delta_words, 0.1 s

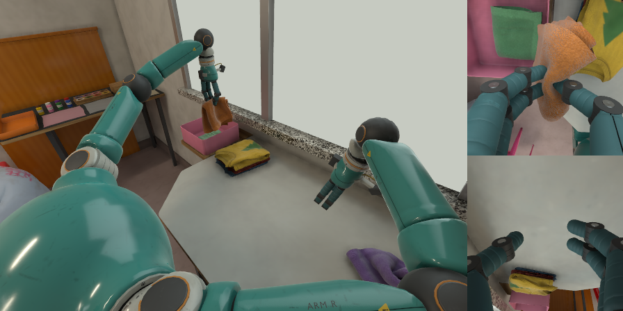R 226 469 473, -16 94 30, -70 10 -71, 49, tips 0 -33 145, 12 32 146, -12 33 146. L -118 354 942, 0 100 0, 64 0 -77, 5, tips 0 17 146, 12 -5 147, -12 -5 148. Base. Camera 598, -4 56 83, 100 8 0

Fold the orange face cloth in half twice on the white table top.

R right 2 near 3 open 1i500500500m500500500 L right 14 up 1 near 23 tipaway 0 close 5t500485494i500511495m500512494 B500500500
